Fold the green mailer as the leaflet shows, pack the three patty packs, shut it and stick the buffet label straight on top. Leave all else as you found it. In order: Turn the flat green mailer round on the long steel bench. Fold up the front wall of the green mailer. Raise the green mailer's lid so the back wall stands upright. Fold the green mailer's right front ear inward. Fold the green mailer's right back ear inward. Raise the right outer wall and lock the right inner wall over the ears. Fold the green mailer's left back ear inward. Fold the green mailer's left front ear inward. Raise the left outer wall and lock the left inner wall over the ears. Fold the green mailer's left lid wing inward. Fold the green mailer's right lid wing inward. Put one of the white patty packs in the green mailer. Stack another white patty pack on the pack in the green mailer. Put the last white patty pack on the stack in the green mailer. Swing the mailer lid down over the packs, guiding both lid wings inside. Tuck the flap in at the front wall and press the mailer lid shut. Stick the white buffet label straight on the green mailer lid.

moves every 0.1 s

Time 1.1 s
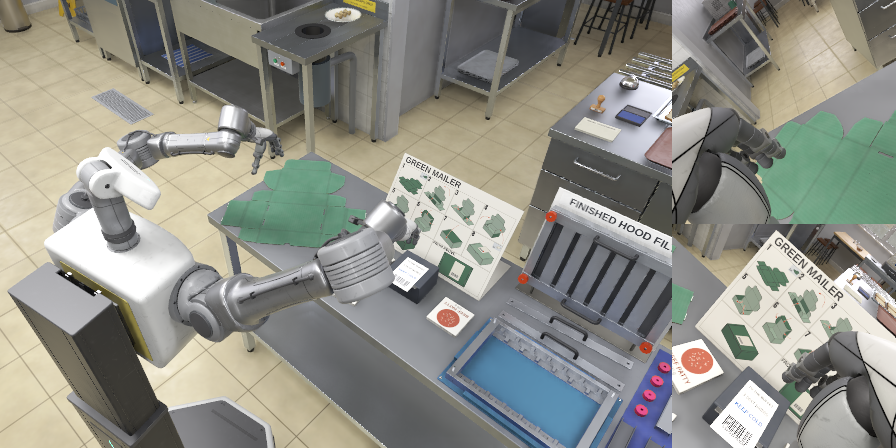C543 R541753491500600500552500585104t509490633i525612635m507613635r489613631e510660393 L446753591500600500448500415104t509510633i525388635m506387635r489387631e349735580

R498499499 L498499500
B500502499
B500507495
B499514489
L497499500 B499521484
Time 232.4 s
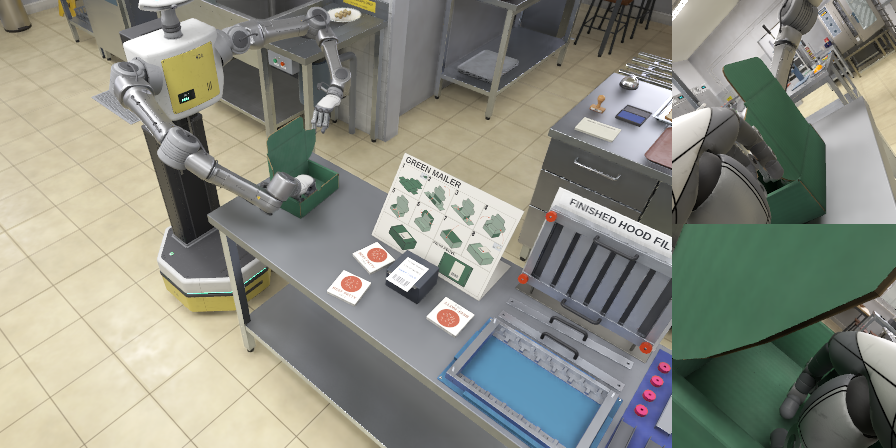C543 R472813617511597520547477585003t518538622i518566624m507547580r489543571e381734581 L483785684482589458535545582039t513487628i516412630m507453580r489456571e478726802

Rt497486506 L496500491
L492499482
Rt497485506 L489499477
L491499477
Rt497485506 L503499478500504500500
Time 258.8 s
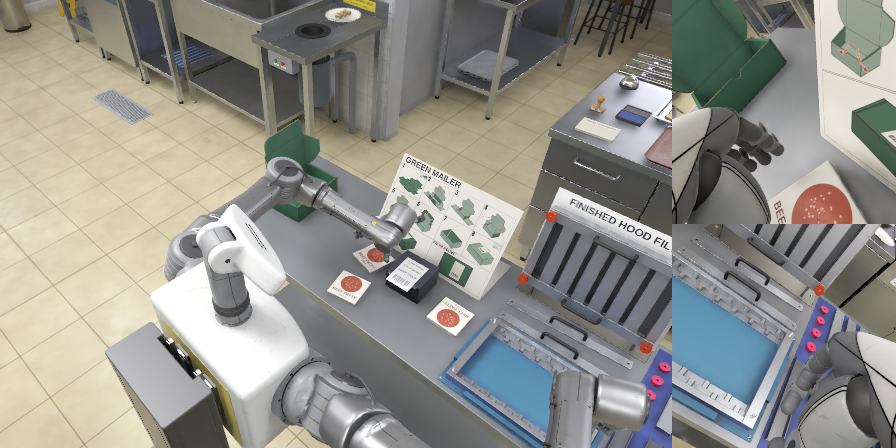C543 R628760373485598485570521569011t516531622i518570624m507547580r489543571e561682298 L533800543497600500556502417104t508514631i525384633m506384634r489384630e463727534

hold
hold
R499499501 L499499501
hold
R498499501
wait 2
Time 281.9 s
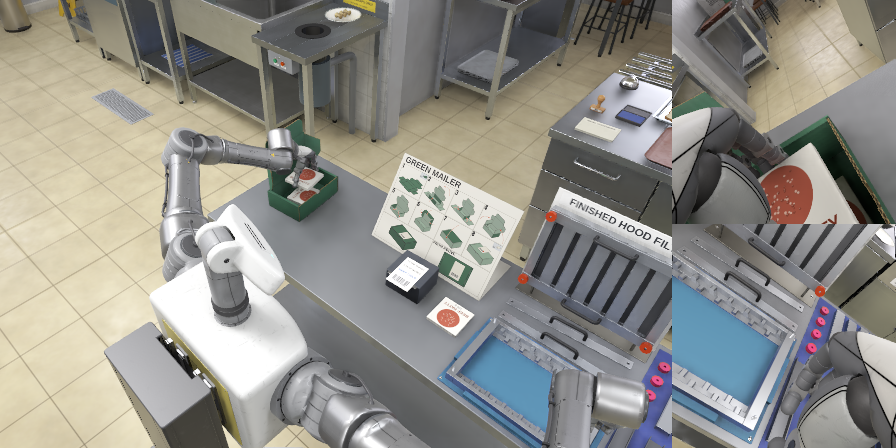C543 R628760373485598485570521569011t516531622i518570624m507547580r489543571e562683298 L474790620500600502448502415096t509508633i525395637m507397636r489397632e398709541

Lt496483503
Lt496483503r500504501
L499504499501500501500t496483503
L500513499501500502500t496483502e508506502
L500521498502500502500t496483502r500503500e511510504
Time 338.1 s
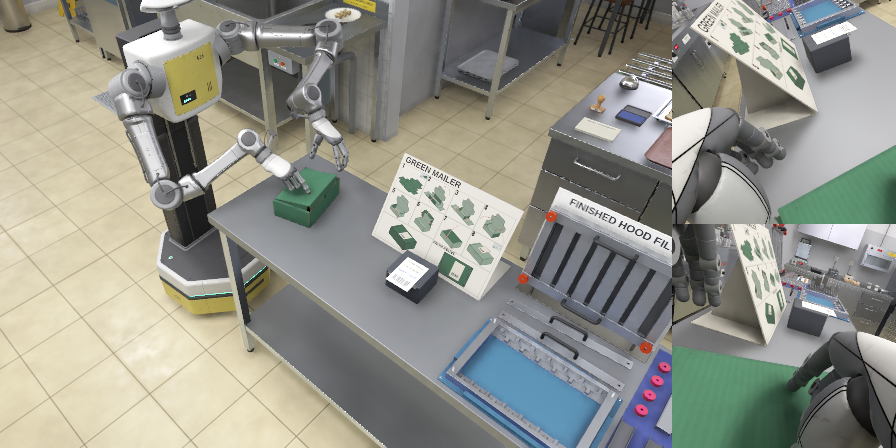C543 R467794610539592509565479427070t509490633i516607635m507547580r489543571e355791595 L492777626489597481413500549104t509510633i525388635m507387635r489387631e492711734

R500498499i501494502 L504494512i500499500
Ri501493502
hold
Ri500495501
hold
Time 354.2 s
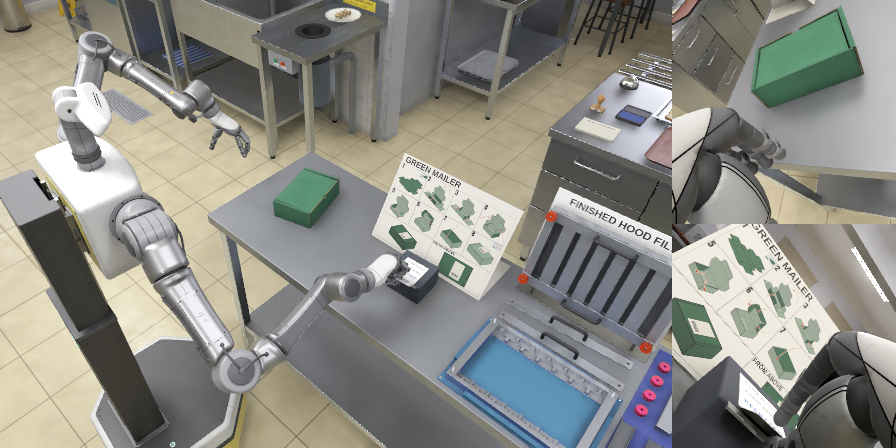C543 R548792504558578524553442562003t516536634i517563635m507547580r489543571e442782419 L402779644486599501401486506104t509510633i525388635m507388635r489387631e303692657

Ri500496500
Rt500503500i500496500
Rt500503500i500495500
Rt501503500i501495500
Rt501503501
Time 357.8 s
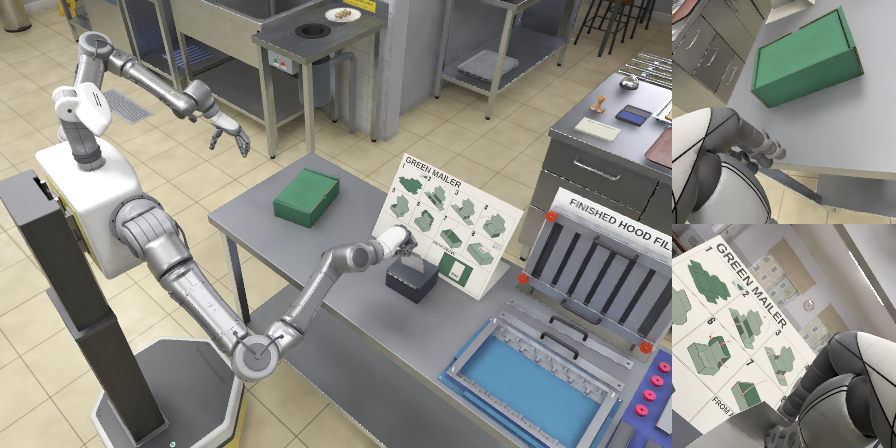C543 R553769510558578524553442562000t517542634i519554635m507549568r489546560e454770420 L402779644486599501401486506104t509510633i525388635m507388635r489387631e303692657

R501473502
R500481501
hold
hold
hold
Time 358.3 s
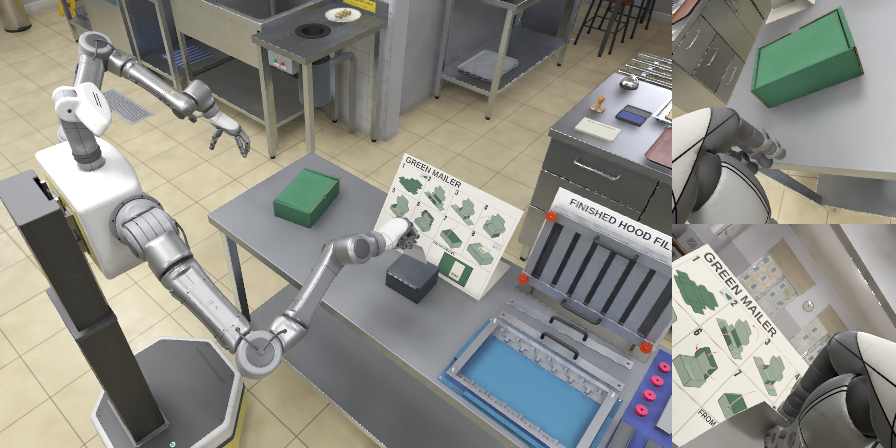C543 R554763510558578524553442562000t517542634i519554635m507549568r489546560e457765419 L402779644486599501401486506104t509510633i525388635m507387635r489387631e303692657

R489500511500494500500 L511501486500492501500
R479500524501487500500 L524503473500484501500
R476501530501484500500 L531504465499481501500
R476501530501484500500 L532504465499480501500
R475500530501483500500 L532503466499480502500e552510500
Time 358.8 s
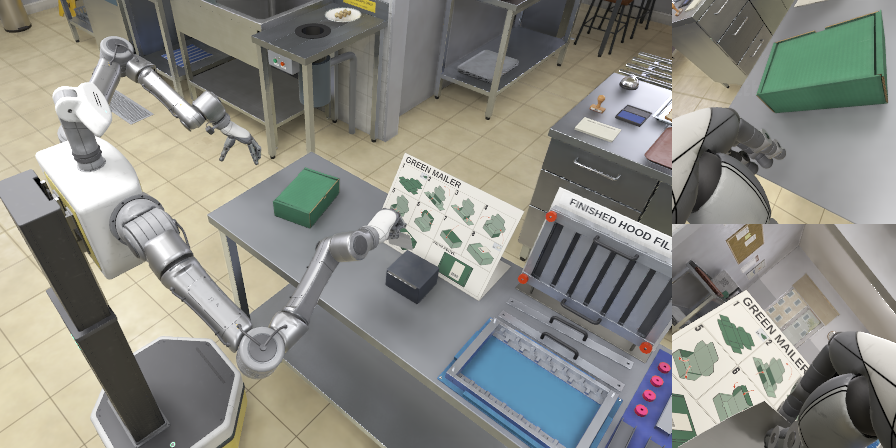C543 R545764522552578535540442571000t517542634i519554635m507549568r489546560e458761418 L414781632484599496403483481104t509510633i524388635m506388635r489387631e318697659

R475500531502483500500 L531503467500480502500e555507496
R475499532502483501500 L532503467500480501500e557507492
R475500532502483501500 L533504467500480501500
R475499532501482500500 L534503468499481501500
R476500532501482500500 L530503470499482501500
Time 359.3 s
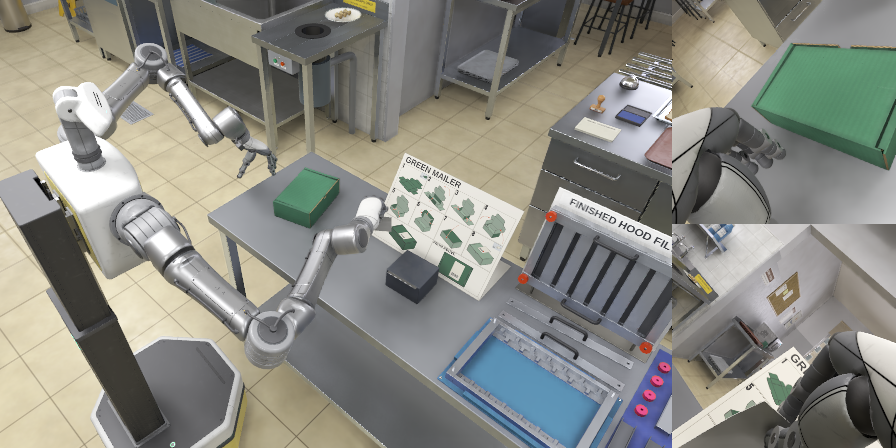C543 R531765540538577551515441579000t517542634i519554635m507549568r489546560e465748418 L433783613483598488419479446104t509510633i524388635m506388635r489387631e346701655

R475499532502483500500 L519501481500488500500
R475500531502484501500
R478499526501486501500t502511496i501490496 L498499500
R485497520501490500500
R489498514501493500500e515452521 Le501502500
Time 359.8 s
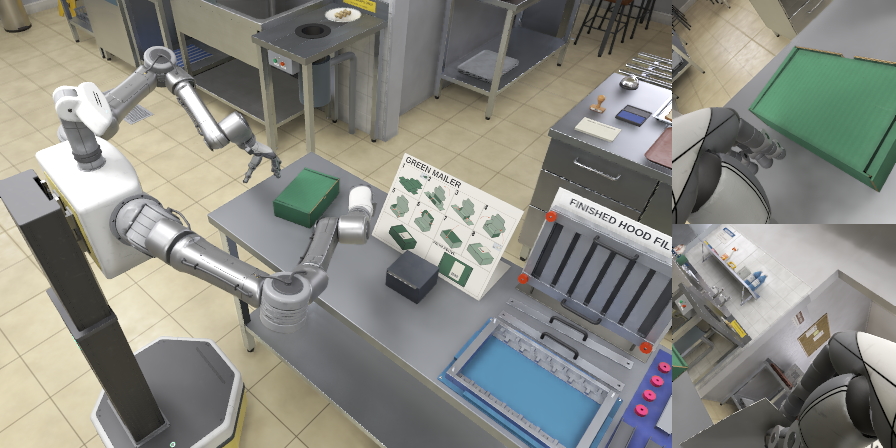C543 R522765554524576560497438579000t517543634i518555635m507549568r489546560e474724425 L436784610484598488423480440104t509510633i524388635m506388635r489387631e355702652

R487499514500492500500e513466522
R482500520500489500500e514476526
R477501528501486501500e516484532
R476502533501484501500 Le502498498
R475502534500483500500
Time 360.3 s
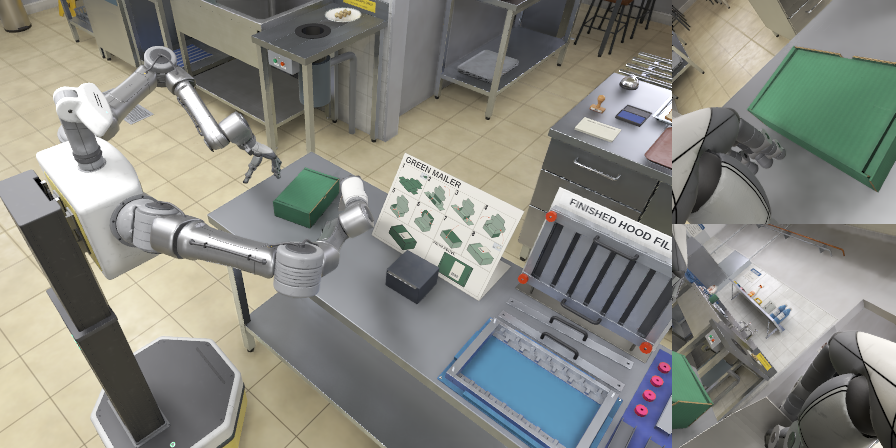C543 R512766567510575565479437575000t517543634i518555635m507549568r489546560e481712439 L437784610484598488423480440104t509510633i524388635m506388635r489387631e355702652

R475501533500483500500
R476501533501483501500
R477500534501483501500
R476501534501484500500
R476501534501484500500
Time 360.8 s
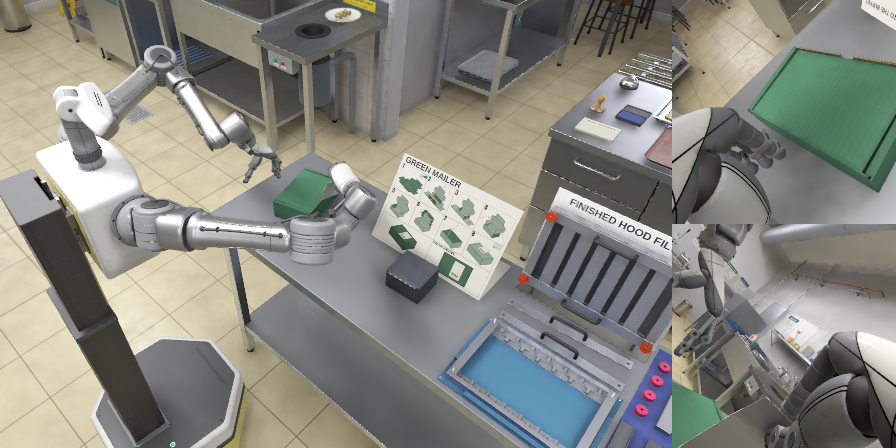C543 R499767584490574566458437565000t517543634i518555635m507549568r489546560e488711459 L437784610484598488423480440104t509510633i524388635m506388635r489387631e355701652

R476501534501484500500
R477500535501484500500
R477500535502484500500
R476500535501484500500e500507555
R476500535501484500500e496506558
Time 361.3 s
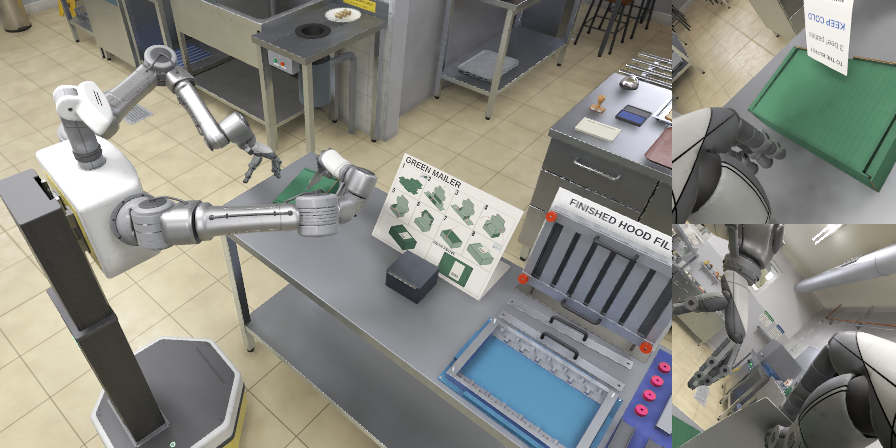C543 R487767602471573562442435549000t517543634i518555635m507549568r489546560e490714483 L437783610484598488423480440104t509510633i524388635m506388635r489387631e355701652

R476500535501484500500
R477503533501485500500
R482505526501489500500 L499497500500500500500
R488512516501493500500
R494510507501496500500 L499499499
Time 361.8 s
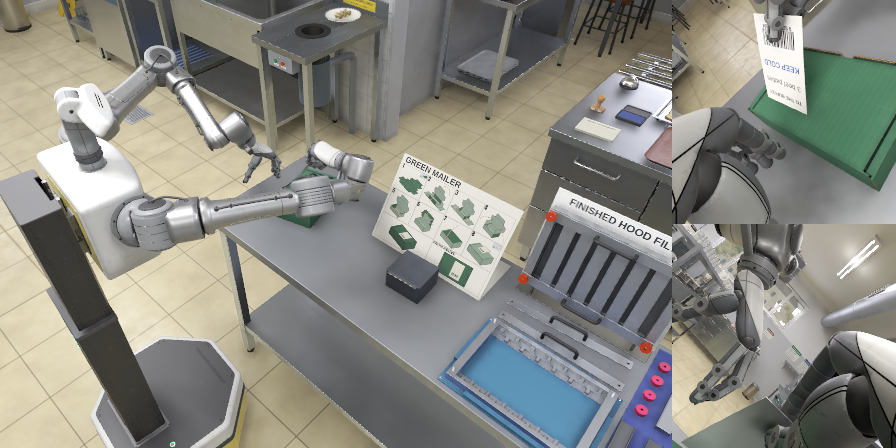C543 R478770615459572556433434535000t517543634i518555635m507549568r489546560e486719507 L436784610484598487423479440104t509510633i524388635m506388635r489387631e355701652

R497503502
hold
hold
hold
hold
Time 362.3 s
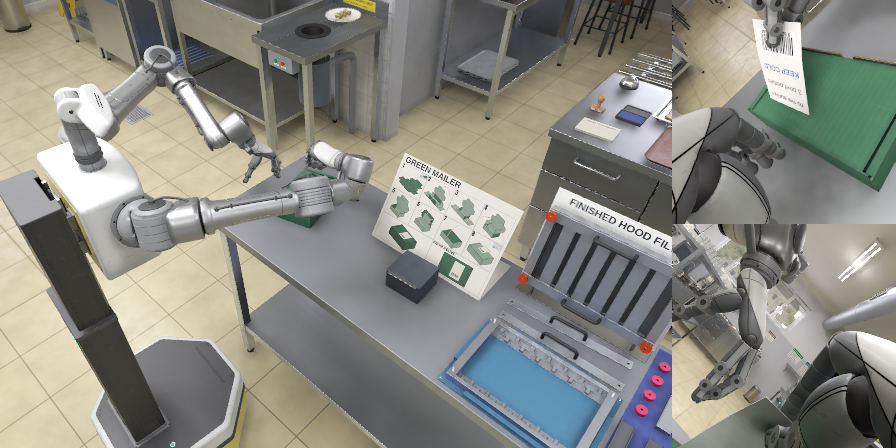C543 R478771616458572555433434534000t517543634i518555635m507549568r489546560e485720508 L436783610484598487423479440104t509510633i524388635m506388635r489387631e355701652

L499500500
hold
L499499500
L499499500
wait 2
R498506499502500506500 L501500499
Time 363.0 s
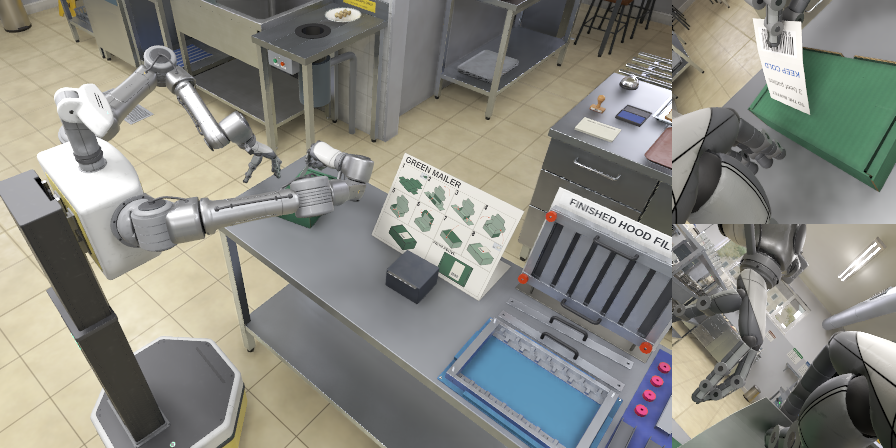C543 R478771616457571556433434534000t517543634i518555635m507549568r489546560e485720508 L436784610484598487423479440104t509510633i524388635m506388635r489387631e355701652

R497511499504500510500 L502500499
R498514499503500508500 L504500499
R501511498 L504499499
R503509497499500499500 L503499498
R505508495498500497500 L503500498
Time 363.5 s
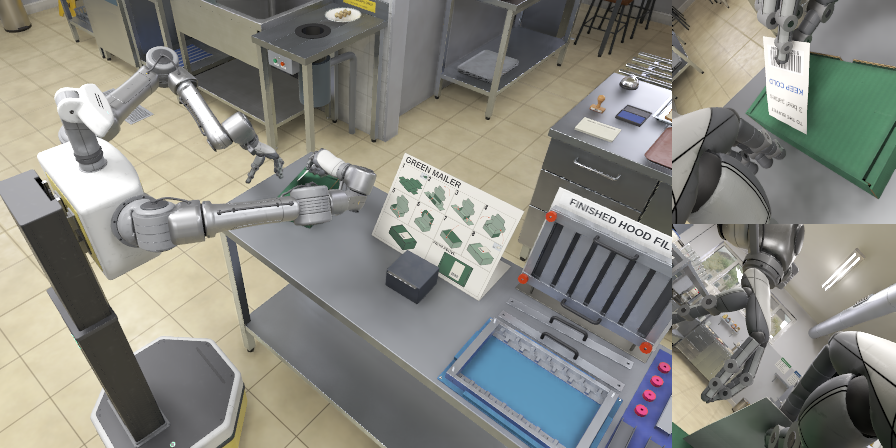C543 R478778615452566557439428532000t517543634i518555635m507549568r489546560e484729510 L439784610484598487423479440104t509510633i524388635m506388635r489387631e356702651

R506508495498500497500 L503500499
R507509495499500497500 L503500499
R506510496499500497500 L503500499
R505510496498500497500 L504500499
R503511497498500497500 L503500498
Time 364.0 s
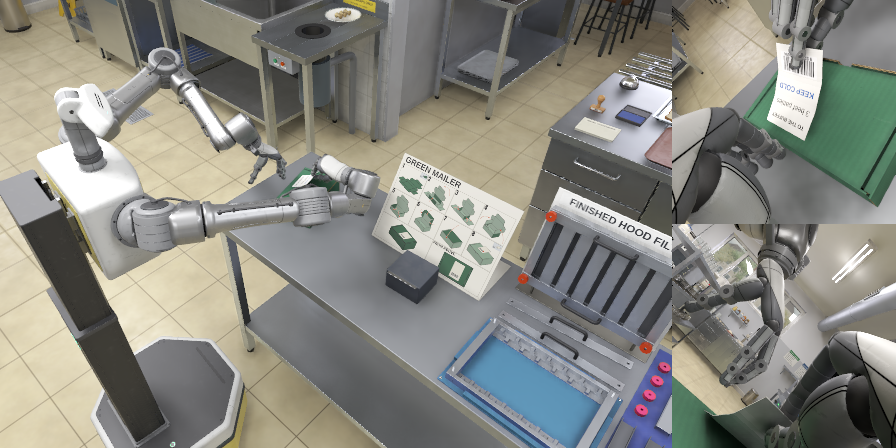C543 R482783613455570555436431534000t517543634i518555635m507549568r489546560e483731511 L441784610484598487423479440104t509510633i524388635m506388635r489387631e358702650

R502512497499500497500 L503499498
R501513498499500497500 L503499498
R501512498498501496500 L504500499
R500511499498501495500 L504500499
R500509498498500495500 L505500499
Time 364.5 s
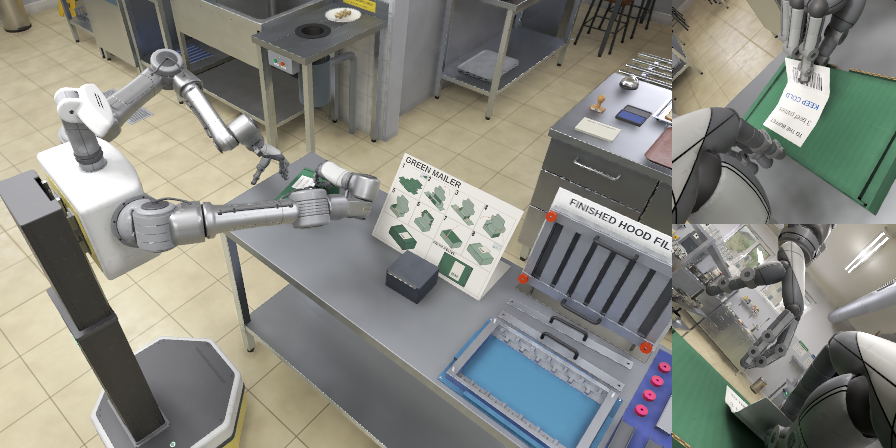C543 R484790612460574554431437536000t517543634i518555635m507549568r489546560e483733511 L444785609483598487423479440104t509510633i524388635m506388635r489387631e360703649

R498505499 L509501499
R498501499499500499500 L514502499
R499499499 L520503499
L523504499
L524505500
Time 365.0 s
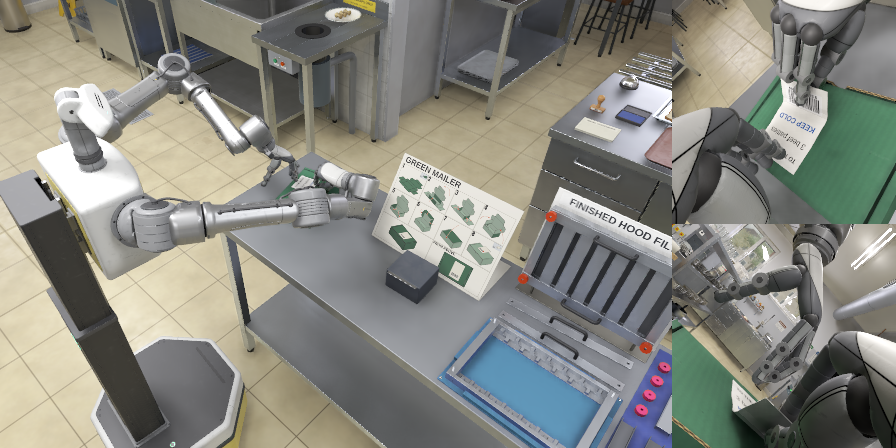C543 R484791612461576553430439537000t517543634i518555635m507549568r489546560e483733512 L453787609483598487423479440104t509510633i524388635m506388635r489387631e367705646

L523505500e519506488
L517506500
L511506499
L504507499
L501507500
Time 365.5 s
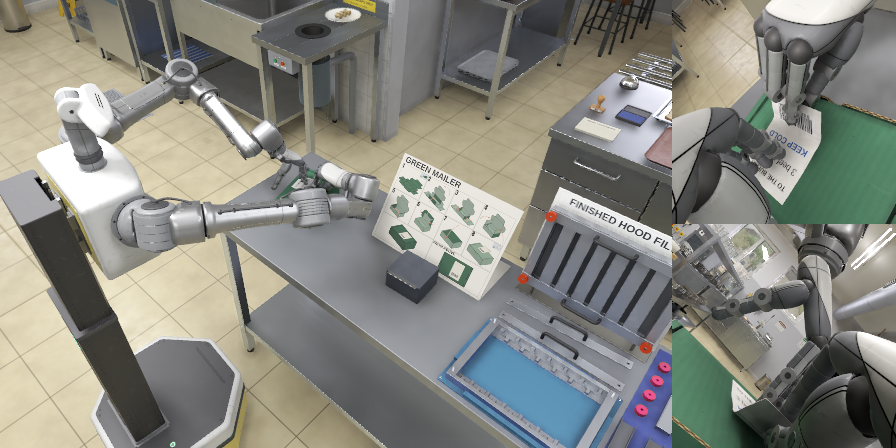C543 R484791612461576553430439537000t517543634i518555635m507549568r489546560e483733512 L461790609483598487423479440104t509510633i524388635m506388635r489387631e373708642

L500508499
L500508499
L499508498m501498501
hold
Lm502497502
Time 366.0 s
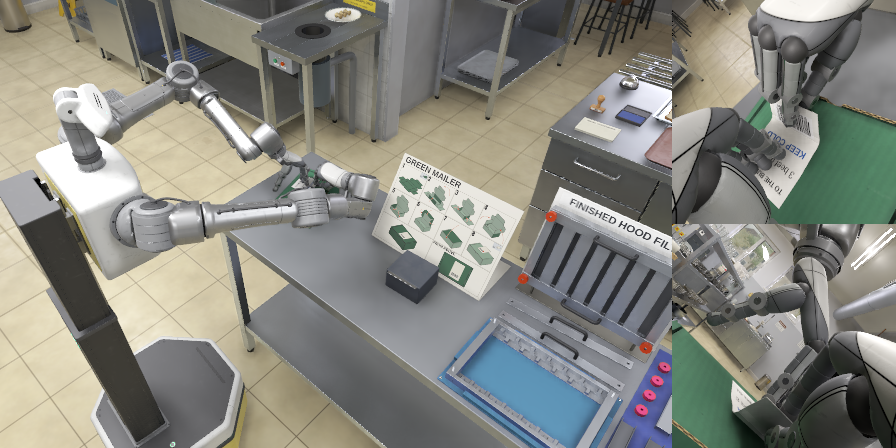C543 R484791612461576553430439537000t517543634i518555635m507549568r489546560e483733512 L461791609485598489423482439104t509510633i524388635m505390634r489387631e374709642

Lm502496502
L497507499497500502500
Lm503494501
R498499500
R498499501 Lm503493501
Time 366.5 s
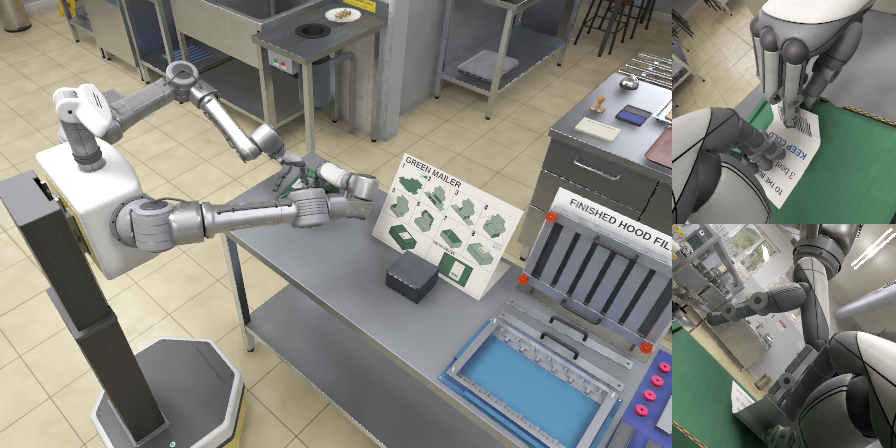C543 R484791612461576553430439537000t517543634i518555635m507549568r489546560e482733512 L461791609486598489423482439104t509510633i524388635m505390635r489387631e374710642

Lm504493501
Rt501510496 Lm504492501
R499500500 Lm504492500
Lm504491500
Rt500505498i501495498
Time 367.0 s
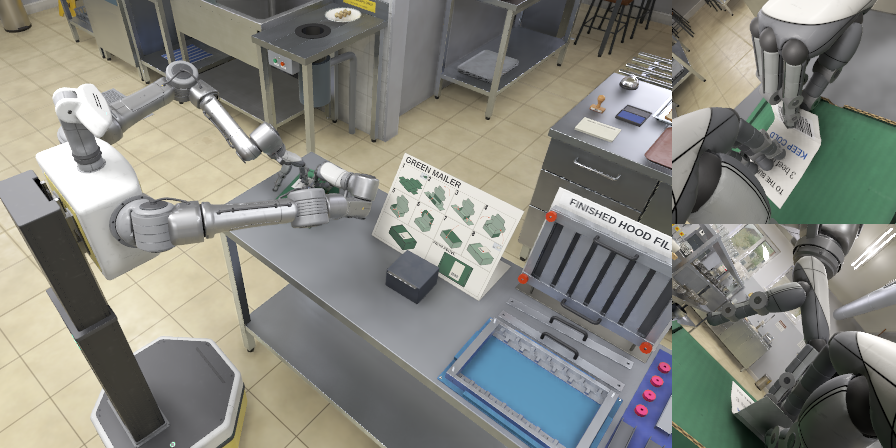C543 R484791612461576553430439537000t517543633i518554635m507549568r489546560e482734512 L461791609486598490423483439104t509510633i524388635m506390636r489387631e374709642

Rt500501500i500501500 Lm504490500
Rt500499500 Lm504489499
Ri500501500 L498508499
Rt500499500 Lm504489499
Rt500499500i500501500 Lm504488499
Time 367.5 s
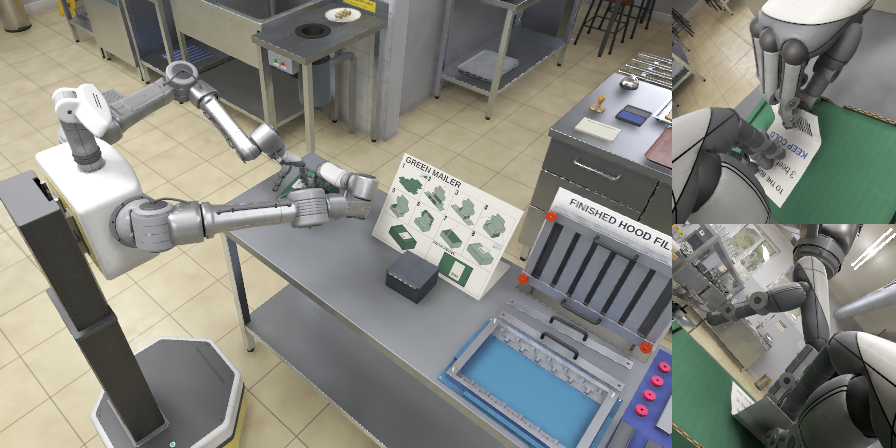C543 R484791612461576553430439537000t517541633i518556635m507549568r489546560e482734512 L461791609486598489423483439104t509510633i524388635m507389636r489387631e374709642

Rt499495500i499505500m500500501r500500501
Rt498489500i498511500m500500502r500498505
Rt498486500i499511500m500498507r500499506 Lm503489499
Rt498487500i499508500m500499505r500499506
Rt498491500m500499507r500499506
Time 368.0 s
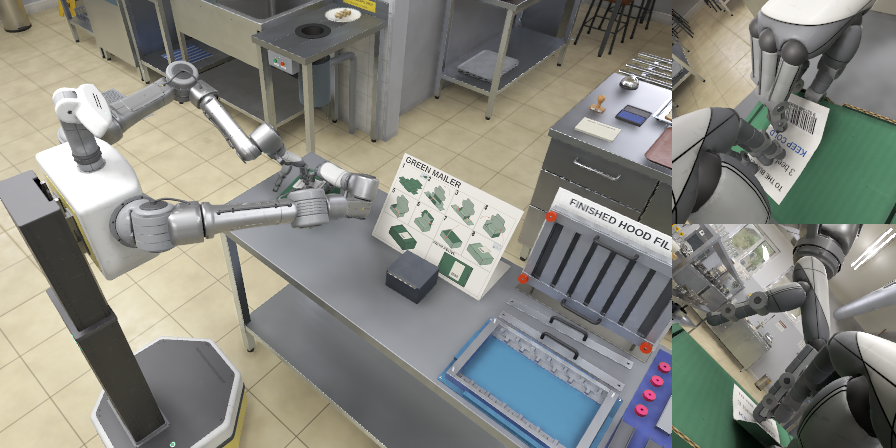C543 R484791612461576553430439537014t515527633i517568635m507547574r489545567e482734512 L461791609486598489423483439104t509510633i524388635m508385635r489387631e374710642

Rt499495501m500500506
Rt500497501r500499503 Lm501493500
Rt500498501 Lm501494500
R499500501t500499501m500500502
Rt500500501 Lm501495500
Lm500495500
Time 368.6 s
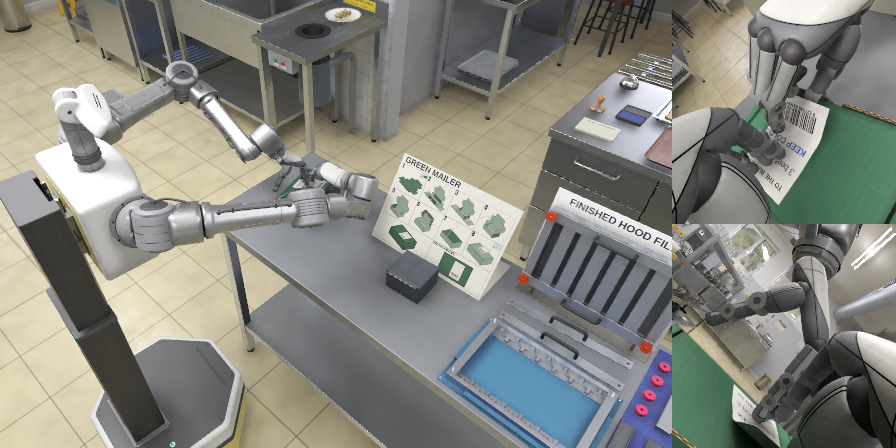C543 R484791612461576553430439537015t515527634i517569635m507547580r489543571e482733512 L461791609486598489423483439104t509510633i524388635m507385635r489387631e374710642

R499500501t500501501 Lm500496500
hold
Rt500501500 Lm501497500
Rt500502500
Lm501498501
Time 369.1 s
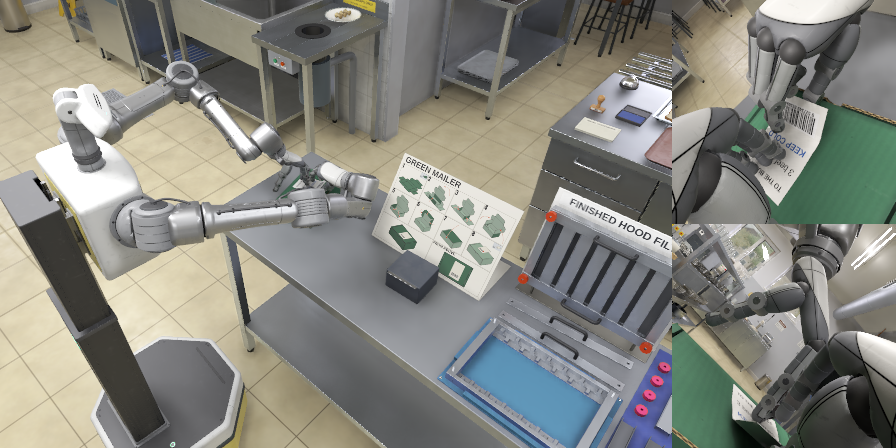C543 R484791612461576553430439537013t515529635i517569635m507547580r489543571e482733512 L462791609486598489422483439104t509510633i524388635m507385634r489387631e374710642

hold
Rt500499500i500502500
R500499500 Lm500499501
R501499499t500498499
R503499498 Lm500499502
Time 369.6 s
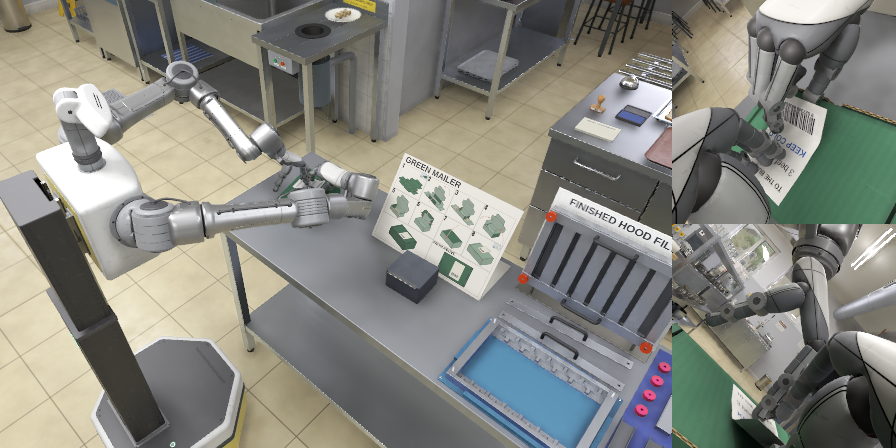C543 R484791612461576552430439537014t515529635i517570635m507547581r489543571e482733512 L462791609486598489422483439104t509510633i524388635m507385635r489387631e374710642

R503498498t500498499 Lm500500502
R504497497t500498500
R503497497 Lm499501502
Lm498501502
Rt500501500 Lm498502502
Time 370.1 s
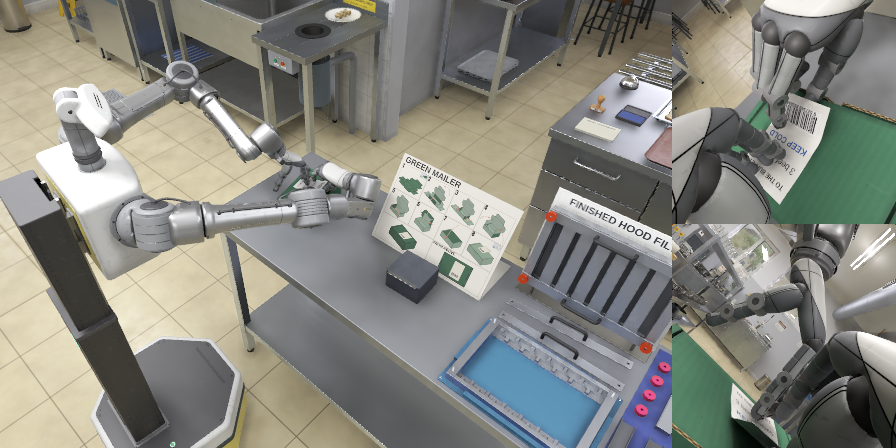C543 R485791611461576553430439537016t515527634i517570635m507547581r489543571e482734512 L462791609487599489422483440104t509510633i524388635m508385635r489387631e374710642

R499500500t500502500 Lm498503501
Rt501503500
R500500499 Lm498504501
R502499496
R503499493 Lm498504502
